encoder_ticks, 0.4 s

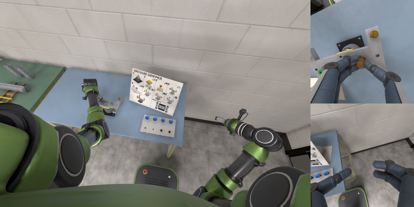R joints 35 -12 137 52 -102 75, 443 -329 332, 59 -13 -80, -20 -98 1, 44, tips 0 -31 129, 12 30 131, -12 30 131. L joints 32 25 66 -21 -62 -140, 555 551 131, -3 -8 -100, 40 91 -9, 7, tips 0 10 143, 12 -15 147, -12 -13 146. Torso joints 828. Base. Camera 102 13 969, 51 9 -85, 18 -98 0
2446,1910,3607,2639,889,2901,44,0,-31,129,12,30,131,-12,30,131,2414,2327,2800,1807,1342,450,7,0,10,143,12,-15,147,-12,-13,146,828,0,0,2048

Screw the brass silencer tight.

2446,1909,3608,2639,889,2901,44,0,-31,129,12,30,131,-12,30,131,2419,2323,2805,1823,1352,417,0,0,-11,131,12,7,136,-12,7,136,828,0,0,2048
